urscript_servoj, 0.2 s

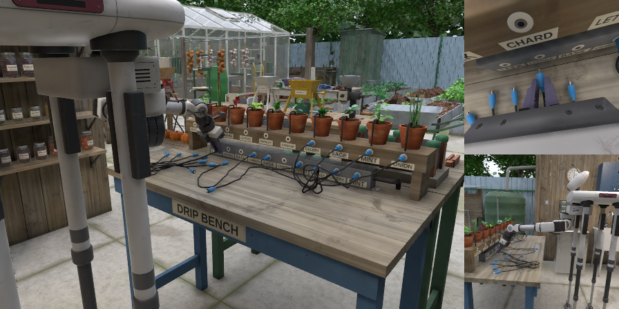R joints -79 94 97 95 -82 -54 -21, 810 284 54, 51 1 -86, 1 -100 -1, 12. Torso joints 609. Base. Camera -272 -782 438, 71 65 -26, 67 -74 -1
servoj([-1.3753, 1.6395, 1.6928, 1.6624, -1.4390, -0.9406, -0.3642])
rq_move(226)
set_torso([0.609])
set_base([0.000, 0.000, 0.0000])

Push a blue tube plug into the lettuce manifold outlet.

servoj([-1.3756, 1.6396, 1.6927, 1.6625, -1.4397, -0.9410, -0.3633])
rq_move(255)
set_base([0.000, 0.000, 0.0002])
